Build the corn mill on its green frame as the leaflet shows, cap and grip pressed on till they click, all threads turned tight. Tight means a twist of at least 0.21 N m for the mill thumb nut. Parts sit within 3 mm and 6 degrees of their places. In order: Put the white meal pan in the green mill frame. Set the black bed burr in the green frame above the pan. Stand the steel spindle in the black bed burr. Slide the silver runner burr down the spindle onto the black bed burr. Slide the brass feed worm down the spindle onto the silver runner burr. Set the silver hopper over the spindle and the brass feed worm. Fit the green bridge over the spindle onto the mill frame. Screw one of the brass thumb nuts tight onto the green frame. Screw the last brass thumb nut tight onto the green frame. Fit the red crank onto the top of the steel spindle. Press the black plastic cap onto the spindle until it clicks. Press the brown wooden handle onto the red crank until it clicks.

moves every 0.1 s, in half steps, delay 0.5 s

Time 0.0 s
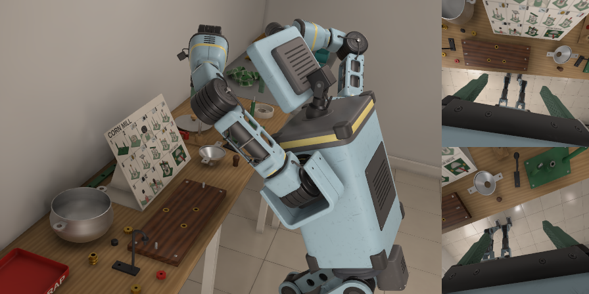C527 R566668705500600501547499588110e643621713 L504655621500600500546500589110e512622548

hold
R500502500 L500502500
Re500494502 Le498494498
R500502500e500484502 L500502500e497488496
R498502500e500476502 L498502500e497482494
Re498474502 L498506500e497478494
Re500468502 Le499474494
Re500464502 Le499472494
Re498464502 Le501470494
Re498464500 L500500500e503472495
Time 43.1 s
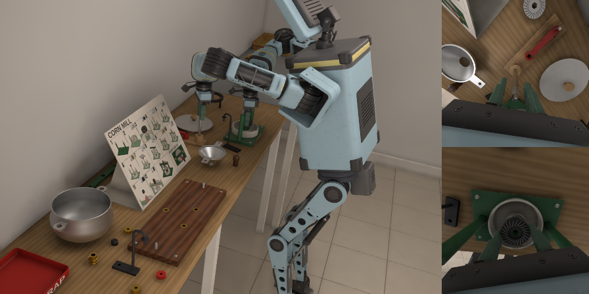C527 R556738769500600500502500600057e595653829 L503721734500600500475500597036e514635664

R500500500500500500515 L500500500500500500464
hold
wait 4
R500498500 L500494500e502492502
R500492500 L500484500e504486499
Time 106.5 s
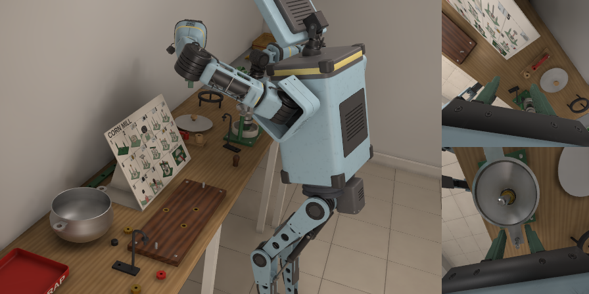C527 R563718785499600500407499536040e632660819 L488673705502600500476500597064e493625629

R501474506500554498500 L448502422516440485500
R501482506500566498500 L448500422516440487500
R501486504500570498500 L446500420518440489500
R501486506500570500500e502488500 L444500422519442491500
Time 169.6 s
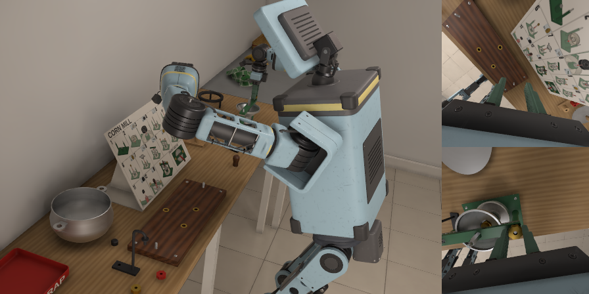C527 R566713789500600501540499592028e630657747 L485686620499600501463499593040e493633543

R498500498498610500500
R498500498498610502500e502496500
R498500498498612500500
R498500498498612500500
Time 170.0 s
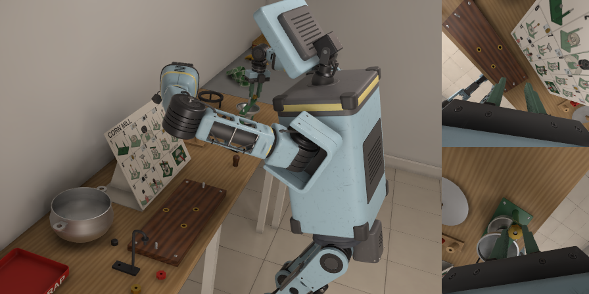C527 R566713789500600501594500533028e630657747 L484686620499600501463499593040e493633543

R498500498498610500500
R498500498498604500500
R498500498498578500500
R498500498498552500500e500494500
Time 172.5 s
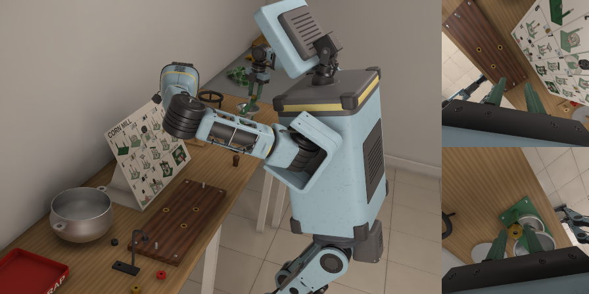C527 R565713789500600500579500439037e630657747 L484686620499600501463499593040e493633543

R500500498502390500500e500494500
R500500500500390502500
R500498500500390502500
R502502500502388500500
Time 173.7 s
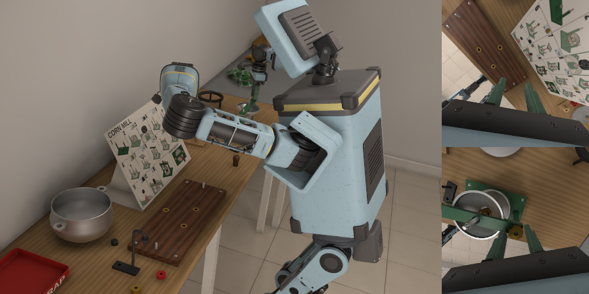C527 R565714789500600500476500597037e630657747 L484686620499600501463499593040e493633543

R500498500502390500500
R500500500502390500500
R500502500502388500500e500496500
R500500500500396502500
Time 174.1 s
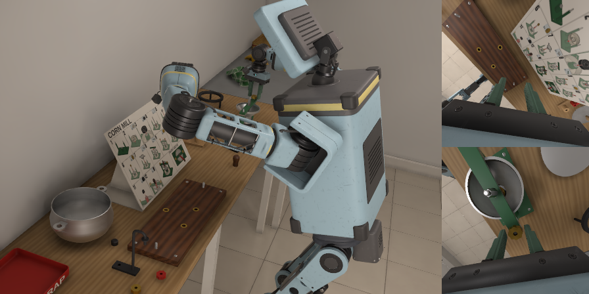C527 R565713789500600500413500549037e630657747 L484686620499600501463499593040e493632543

R500498500500436502500
R500502500500478500500
R500500500
hold
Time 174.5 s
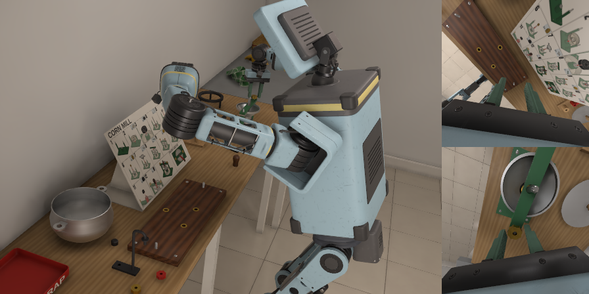C527 R565713789500600500405500469037e630657747 L484686620499600501463499593040e493633543

hold
R500500500500546500484
R500500500500592500500
R500500500498610498500
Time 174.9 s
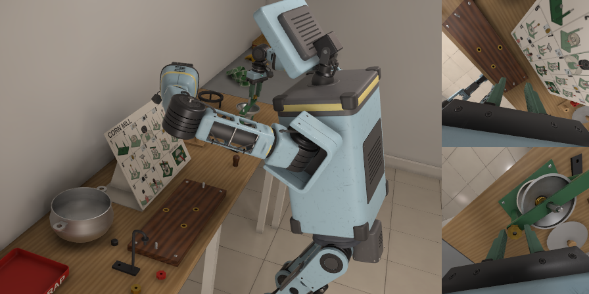C527 R565713789499600500431500427037e630657747 L484686620499600501463499593040e493633543

R498500498498610500500e498496500
R498500498498610500500
R498500498498608500500
R498500498498610500490
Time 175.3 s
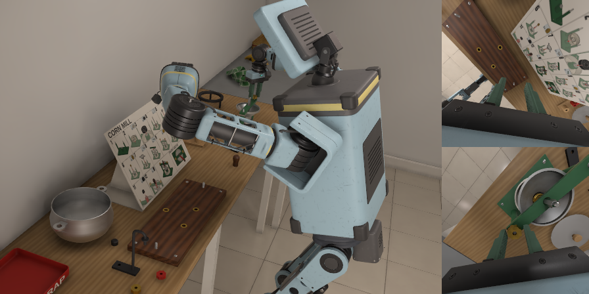C527 R566713789500600500417500445030e630657747 L484686620499600501463499593040e493633543

R498500498498610500500
R498500498498610500500e500496500
R498500498498610500500
R498500498496610501500
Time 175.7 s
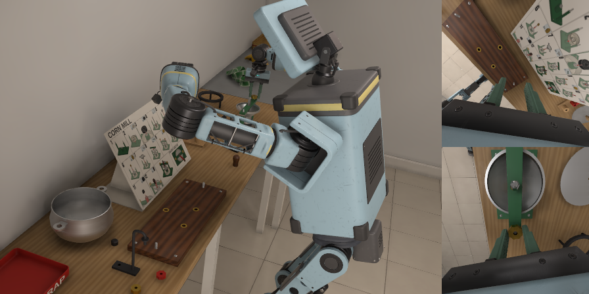C527 R566713789500600500403500524029e630657747 L484686620499600501463499593040e493633543

R498500498496610501500
R498500498496610501500e498496500
R498500498498610500500
R498500498498612500500
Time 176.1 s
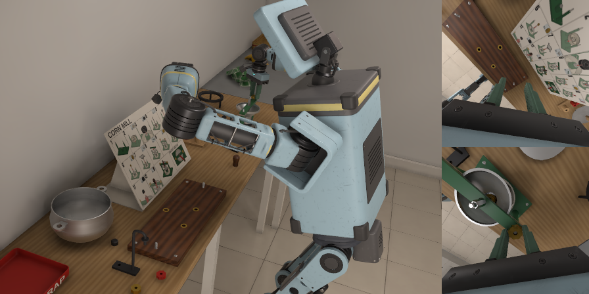C527 R566713789500600501451499587029e630657747 L485686620499600501463499593040e493633543

R498502498496610501500
R498502498496608501500
R498502498496604501500e498496500
R498500498498580502500
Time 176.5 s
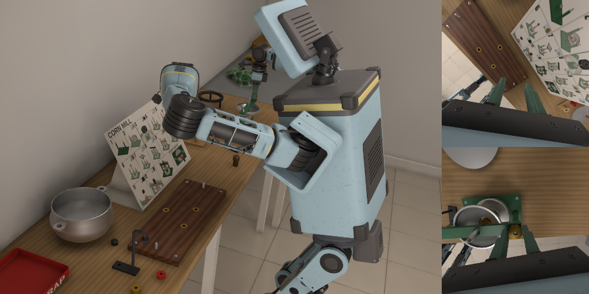C527 R566713789500600501531499595029e630657747 L485686620499600501463499593040e493633543

R498500498498554502500
R498500498498538502500
R498500498498536502500
R498500498498536502500
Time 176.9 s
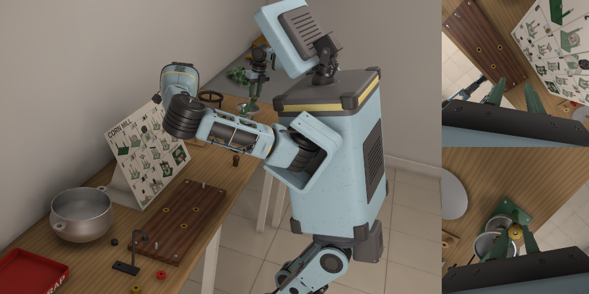C527 R566713789500600501590499543029e630658747 L484686620499600501463499593040e493633543

R498500498498542502500
R498500498498566500500
R498502498498592500500
R498502498498606500500e500498500
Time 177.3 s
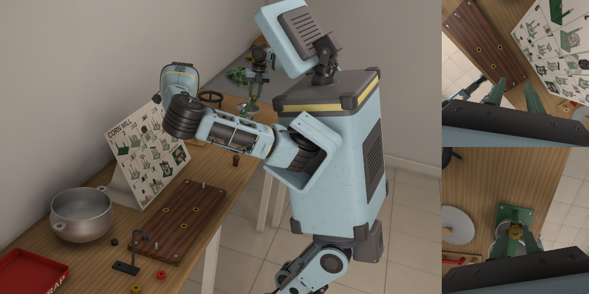C527 R566714789500600500600500504029e630657747 L484686620499600501463499593040e493633543

R498502498498610500500
R498502498498610500500
R498502498498606500500
R498502498498580500500
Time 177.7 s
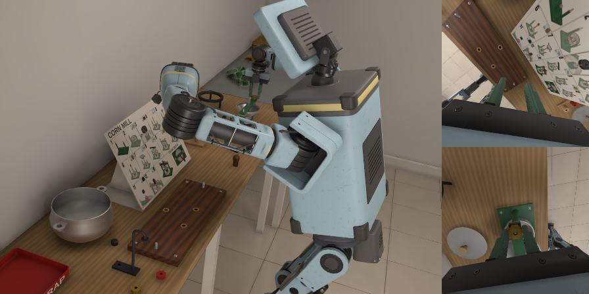C527 R566714789500600500593500462029e630657747 L485686620499600501463499593040e493633543

R498502498498552500500
R498502498498540500500e498494500
R498502498498536500500
R498502498498536500500
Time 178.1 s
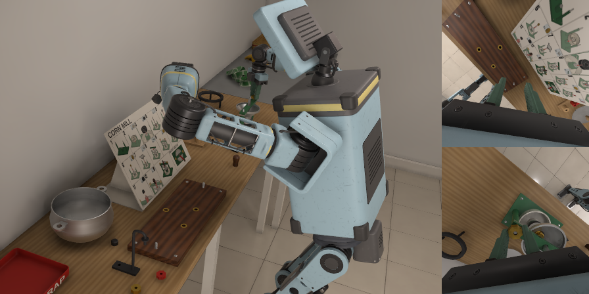C527 R566714789500600501536501407029e630657747 L485686620499600501463499593040e493633543

R498502498498534500500
R498502498498520500500
hold
hold
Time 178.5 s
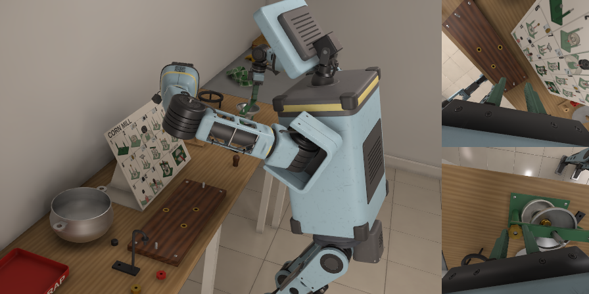C527 R566714789500600501496501400029e630657747 L485686620499600501463499593040e493633543

R498502498498454500510
R498502498498408500508
R500500500500392500500
R502498500500390502500e502496500
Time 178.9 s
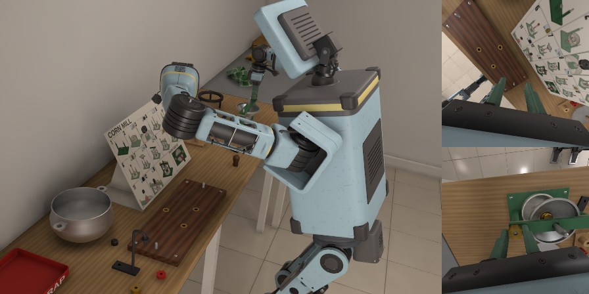C527 R566714789500600501477501403029e630657747 L485686620499600501463499593040e493633543

R502500500500390500500
R500500502502390500500
R500502500502390500500
R500500500500390502500e502496502
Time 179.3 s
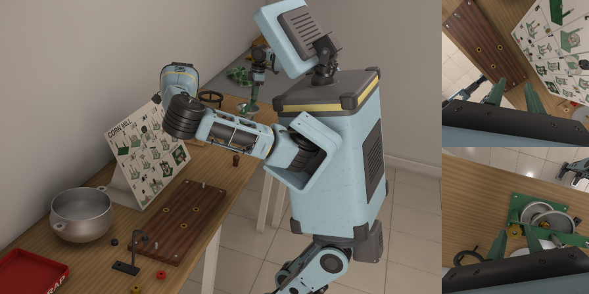C527 R565714789500600500520500402037e630658747 L484686620499600501463499593040e493633543

R500500500500390500500
R500500500502390500500
R500498500502390502500
R502502500502388500500
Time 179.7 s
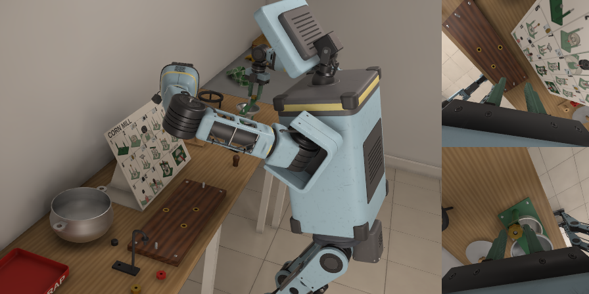C527 R565714789500600500585500448037e630657747 L484686620499600501463499593040e493632543

R500500500502390500500e498494500
R498500500500390500500
R500498500500390502500
R500502500502390500500
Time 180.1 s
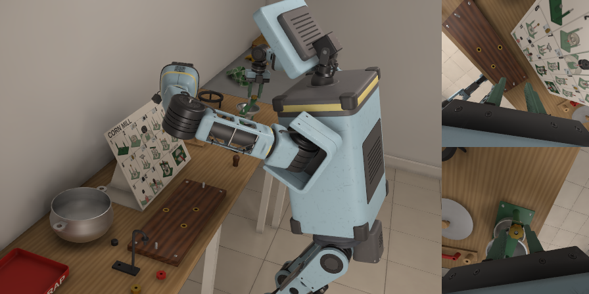C527 R565714789500600500599500516037e630657747 L484686620499600501463499593040e493633543

R500500500502390500500
R500500500500390500500e502496498
R500500500500390500500
R500500500502390502500
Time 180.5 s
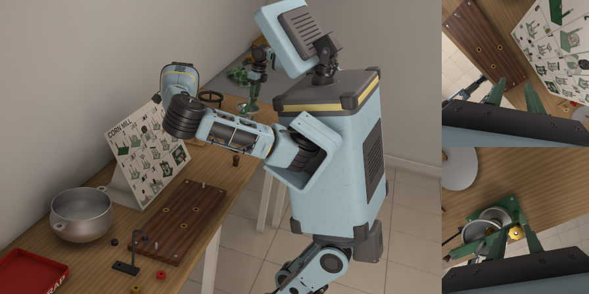C527 R565714789500600500546500589037e630657747 L484686620499600501463499593040e493633543

R500502500502390502500
R500500502502390502500e498496502
R500500500502390500500
R500498500502392500500
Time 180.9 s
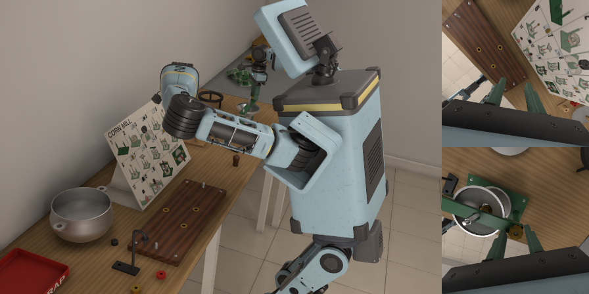C527 R565714789500600500466500594037e630657747 L484686620499600501463499593040e493633543

R500500500502390500500
R500500500500388500500
R500500500500390502500e500494500
R500500500500398502500
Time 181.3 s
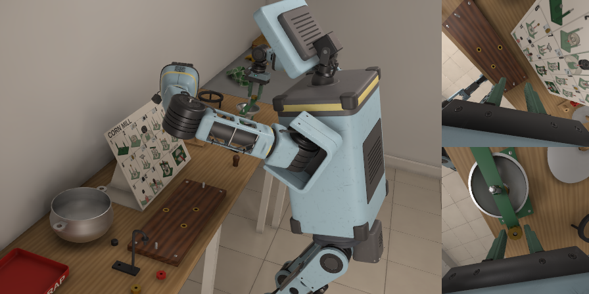C527 R565714789500600500408500539037e630657747 L484686620499600501463499593040e493633543

R500500500502434500500
hold
hold
R500498500
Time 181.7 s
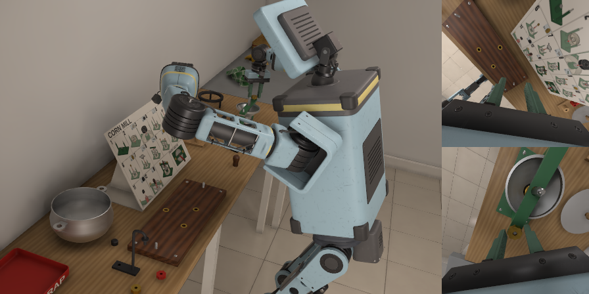C527 R565714789500600500409500459037e630658747 L484686620499600501463499593040e493633543

hold
hold
R500500500498546500485
R500500500498590500500
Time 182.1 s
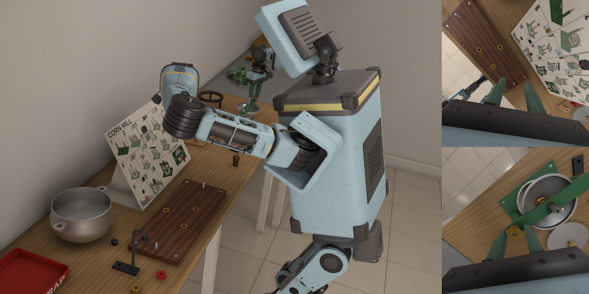C527 R565714789500600500431500427037e630657747 L484686620499600501463499593040e493633543

R500502500500608500500
R498502498500610500500e498496502
R498502498498612500500
R498502498498610500492
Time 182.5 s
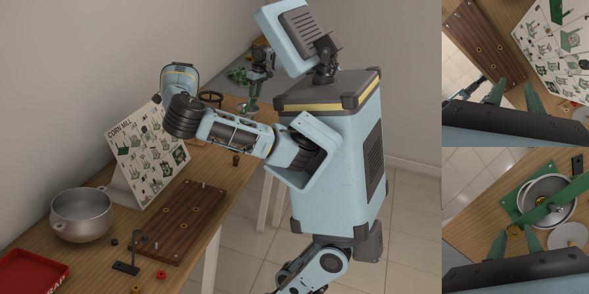C527 R565714789500600500429500430037e630657747 L484686620499600501463499593040e493632543

R498502498498610500500
R498502498498612500500
R498502498496610501500e498496500
R498502498496610501500
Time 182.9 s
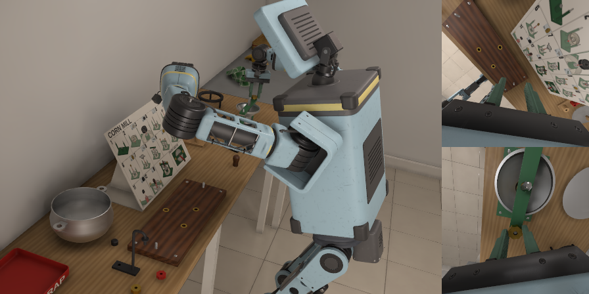C527 R566714789500600501400500503029e630657747 L485686620499600501463499593040e493633543

R498502498498610500500
R498502498498610500500
R498502498496610501500
R498502498496610501500e494498501
